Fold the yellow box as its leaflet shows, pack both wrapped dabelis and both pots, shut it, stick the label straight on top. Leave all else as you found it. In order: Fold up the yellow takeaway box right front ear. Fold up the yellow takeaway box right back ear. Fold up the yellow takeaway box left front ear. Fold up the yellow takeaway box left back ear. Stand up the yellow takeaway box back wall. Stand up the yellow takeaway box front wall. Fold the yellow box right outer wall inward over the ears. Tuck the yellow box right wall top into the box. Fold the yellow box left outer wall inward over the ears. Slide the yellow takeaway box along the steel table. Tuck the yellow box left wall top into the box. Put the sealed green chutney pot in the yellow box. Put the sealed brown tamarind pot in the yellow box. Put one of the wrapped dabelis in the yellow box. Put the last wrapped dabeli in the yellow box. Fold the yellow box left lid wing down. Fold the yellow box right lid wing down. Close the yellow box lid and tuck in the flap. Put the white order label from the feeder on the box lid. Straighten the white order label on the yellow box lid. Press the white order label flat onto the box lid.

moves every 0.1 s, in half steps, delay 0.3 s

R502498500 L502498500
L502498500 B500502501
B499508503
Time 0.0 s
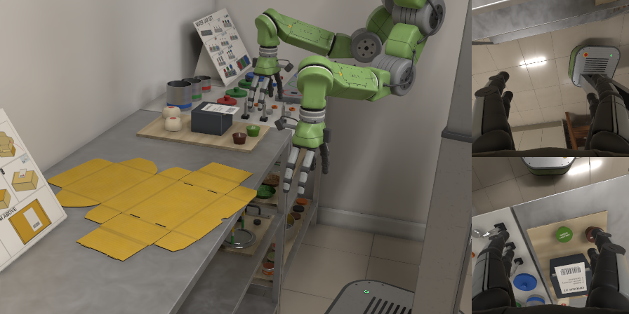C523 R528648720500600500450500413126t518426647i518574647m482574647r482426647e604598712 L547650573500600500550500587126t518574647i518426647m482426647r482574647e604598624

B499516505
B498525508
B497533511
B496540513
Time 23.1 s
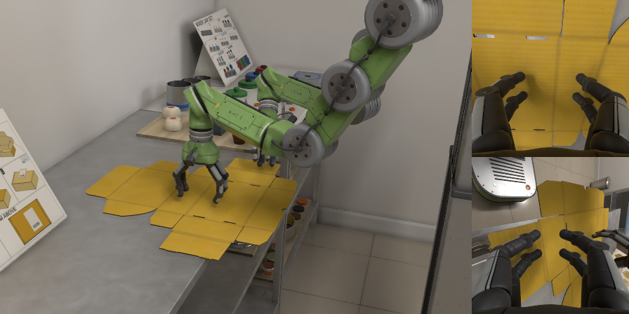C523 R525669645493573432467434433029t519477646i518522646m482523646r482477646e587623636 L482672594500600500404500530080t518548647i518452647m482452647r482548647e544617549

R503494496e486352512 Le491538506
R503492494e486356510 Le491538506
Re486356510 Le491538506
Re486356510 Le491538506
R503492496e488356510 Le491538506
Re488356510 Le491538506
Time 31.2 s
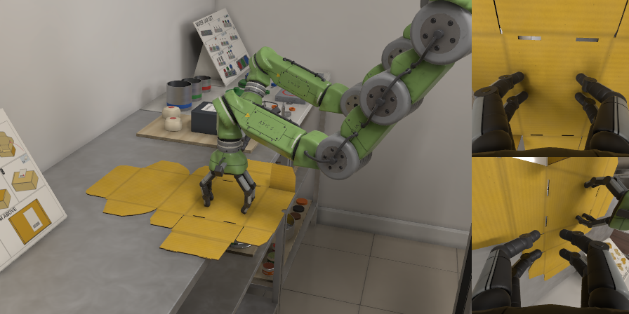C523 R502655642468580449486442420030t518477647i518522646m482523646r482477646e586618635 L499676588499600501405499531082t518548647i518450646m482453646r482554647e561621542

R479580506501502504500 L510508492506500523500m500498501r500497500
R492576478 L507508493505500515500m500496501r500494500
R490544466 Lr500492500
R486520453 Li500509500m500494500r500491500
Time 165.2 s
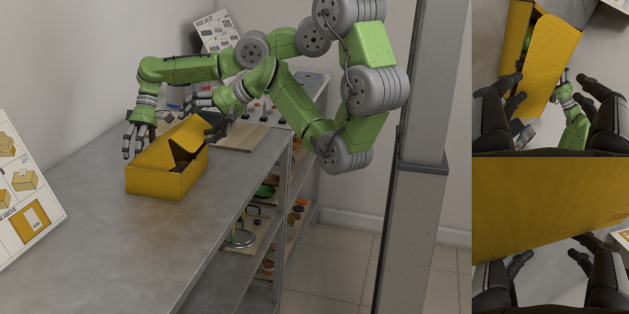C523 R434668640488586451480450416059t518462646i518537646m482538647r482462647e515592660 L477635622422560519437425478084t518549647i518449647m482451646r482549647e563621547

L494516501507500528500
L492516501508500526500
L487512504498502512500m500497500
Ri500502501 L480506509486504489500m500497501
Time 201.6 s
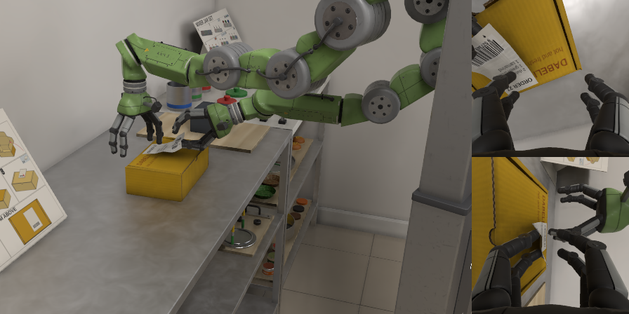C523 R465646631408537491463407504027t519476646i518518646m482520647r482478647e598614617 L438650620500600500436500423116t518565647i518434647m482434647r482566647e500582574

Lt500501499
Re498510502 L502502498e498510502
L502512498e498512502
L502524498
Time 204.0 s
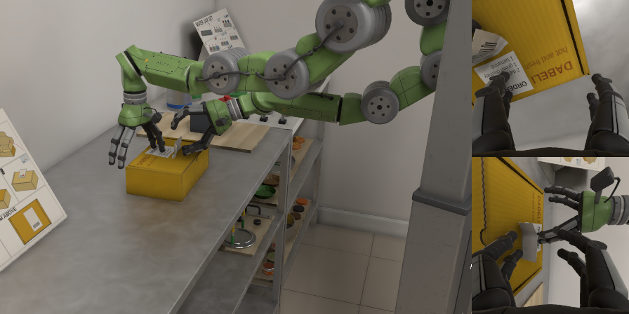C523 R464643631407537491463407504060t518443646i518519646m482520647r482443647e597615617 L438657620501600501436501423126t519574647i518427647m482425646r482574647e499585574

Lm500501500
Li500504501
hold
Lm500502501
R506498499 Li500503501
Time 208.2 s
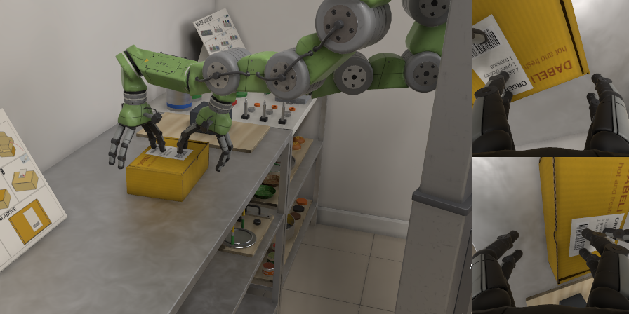C523 R481660625471595509409469527100t518442647i518558647m482559647r482442646e576595614 L438657620501600501436501423126t519574647i518426647m482426646r482574647e500586574

hold
R502506500
Rm500499500 Li500501501
hold
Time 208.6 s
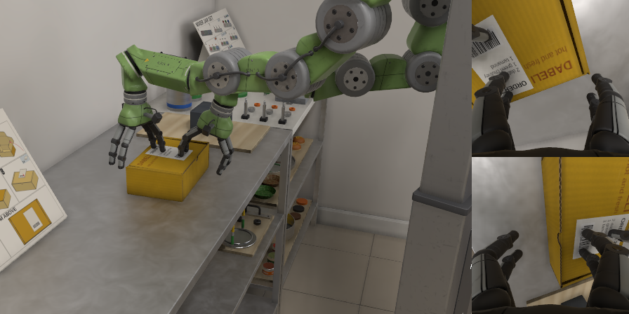C523 R482662625470595509409468527101t518442647i518559646m482559647r482442646e577596614 L438657620501600501436501423126t519574647i518426647m482426646r482574647e500586574

R502508500 L503510496
L503512496m500505503
R502508500 L504512499
Rm500498500 L504510499
Ri500498500 L504504499m500506502
L505494497
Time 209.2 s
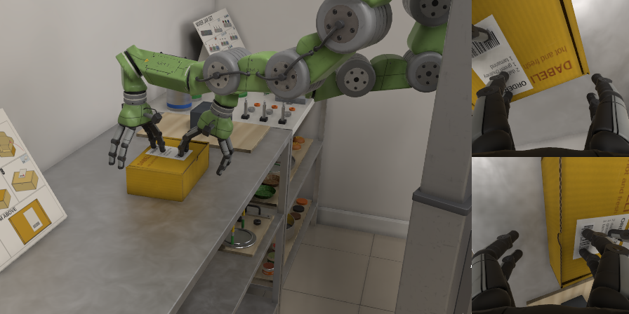C523 R482662625469595509409468527101t518442647i518559646m482559646r482442646e577596614 L438657620501600502436502423126t519574647i518426647m482425646r482574647e499586574

R502498500i500498501m500498501 L504474499
R502490500i500498501 L503452494m500504501
R496480501 L506436475i500500499m500499499
R487476504 L513434449i500499499m500496498
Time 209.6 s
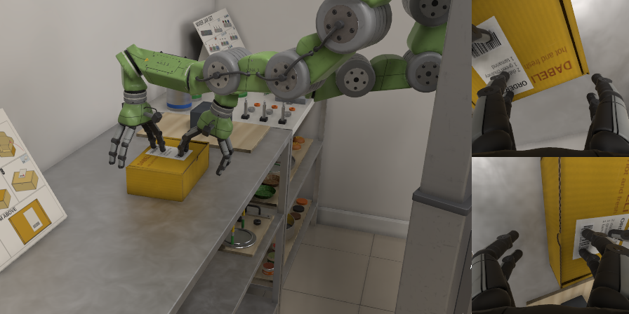C523 R481662626469595509409468527100t518442647i518558646m482558646r482442646e577596614 L438656620501600501436501423126t519574647i518427647m482428648r482574647e500585574

R475482506i500501500m500501500 L517436436m500495498
R466494508 L518436434
R472510507 L515436438
R487520506 L512442441
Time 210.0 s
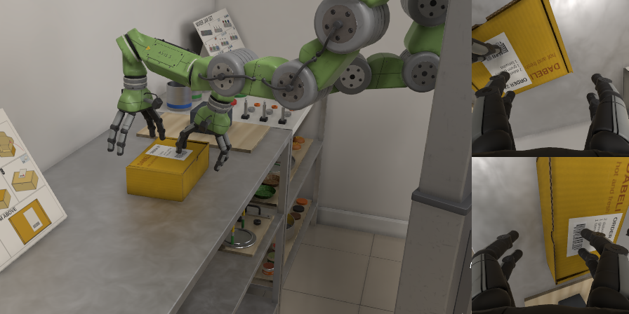C523 R479659626471595509409469527099t518442647i518557647m482557647r482442646e576595614 L439644614500600500436500423126t519574647i518427647m482428647r482574647e503585571

R498524502 L511462463
R502518500 L507484485
R504516499
R504514501m500499500
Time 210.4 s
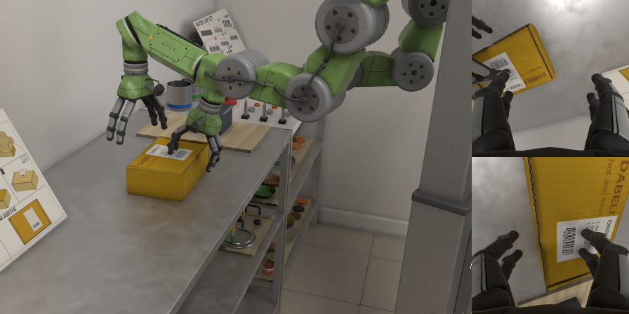C523 R474661627471595509409470527100t518442647i518558647m482558647r482442646e569593615 L441632601499600500436500423126t519574647i518426647m482426647r482574647e507584563

hold
Ri500498500m500498500
Ri500497500
Ri500497501m500497501 L502498500
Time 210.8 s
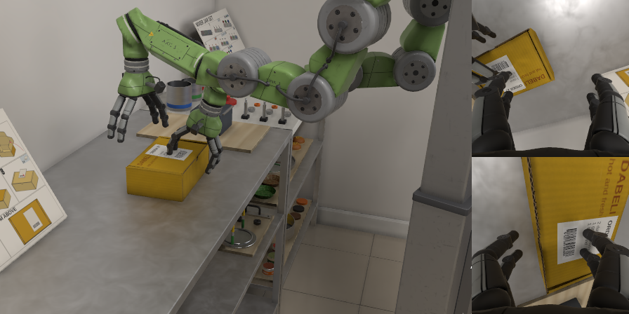C523 R474662627469595510410467527102t518442647i518560646m482560646r482442646e570594615 L442631601500600500436500423126t519574647i518426647m482426647r482574647e507583562

R506508499
R506498499i500497501
R504486501i500496501m500496501
R506464499
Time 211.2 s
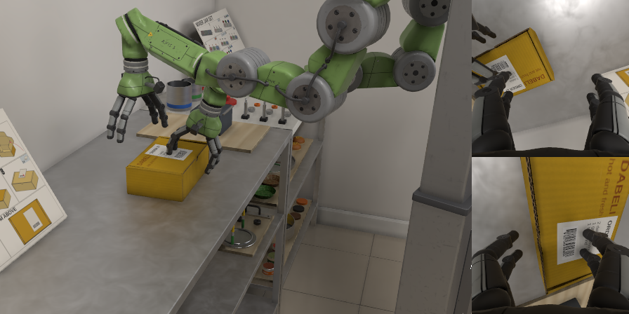C523 R474662627468594510410467527102t518442647i518560646m482559646r482442646e570594615 L442631601500600500436500423126t519574647i518426647m482426647r482574647e507583562

R510444500m500498500
R525436510i500501500m500501500
R540438525
R547438535
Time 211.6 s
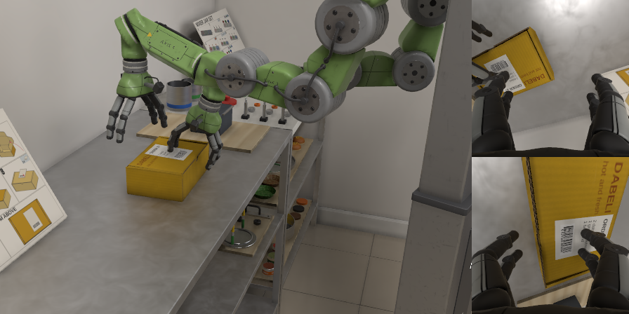C523 R474658627470595509409469527099t518442647i518557647m482556647r482442646e570593615 L441631601500600500436500423126t519574647i518426647m482426647r482574647e507583562

R546440537
R544440536e527500511 Le498498502
R541444534
R527464521
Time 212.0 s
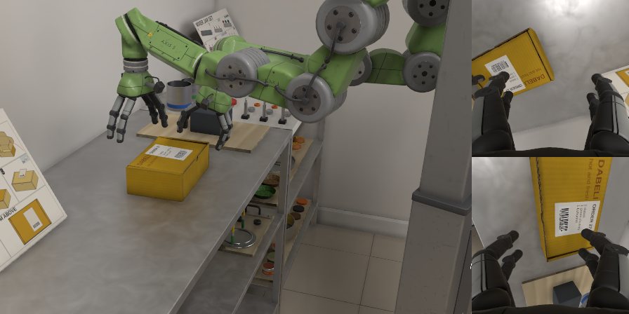C523 R481645633470595509409469527100t518442647i518557647m482557647r482442646e576590616 L442631601500600500436500423126t519574647i518426647m482426647r482574647e507583562

R513484508
hold
hold
hold
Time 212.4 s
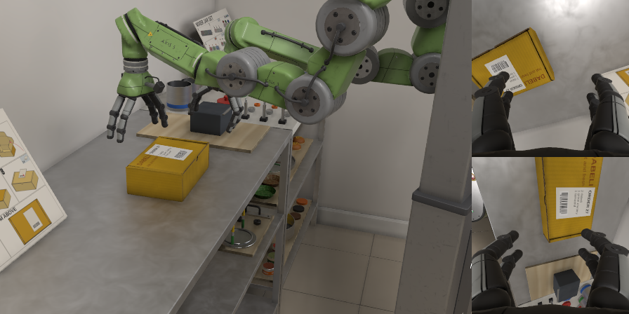C523 R488636638470595509409469527100t518442647i518557647m482557647r482442646e581589618 L442631601500600500436500423126t519574647i518426647m482426647r482574647e507582562

hold
hold
hold
hold
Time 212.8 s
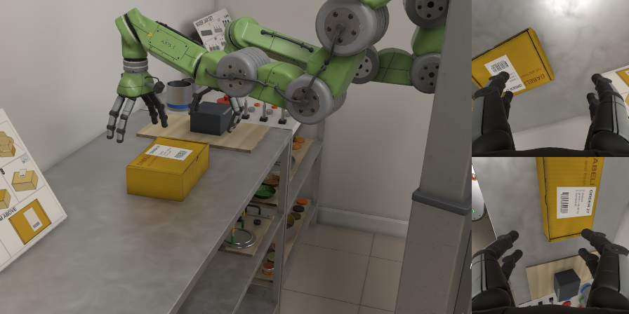C523 R488636638471595509409469527100t518442647i518557647m482557647r482442646e581589618 L442631601500600500436500423126t519574647i518426647m482426647r482574647e507582562

hold
hold
hold
hold
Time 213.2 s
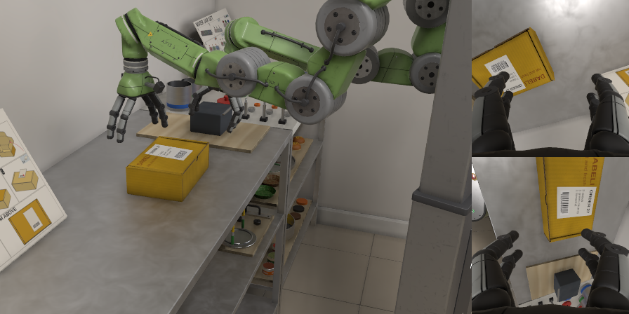C523 R488636638471595509409469527100t518442647i518557647m482557647r482442646e581589618 L442631601500600500436500423126t519574647i518426647m482426647r482574647e507582562

hold
hold
hold
hold
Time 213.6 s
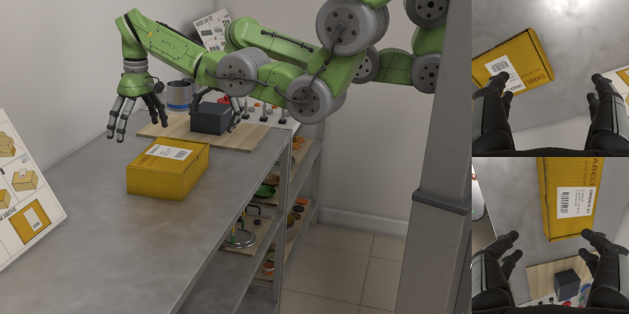C523 R488636638471595509409469527100t518442647i518557647m482557647r482442646e581589618 L442631601500600500436500423126t519574647i518426647m482426647r482574647e507582562

done
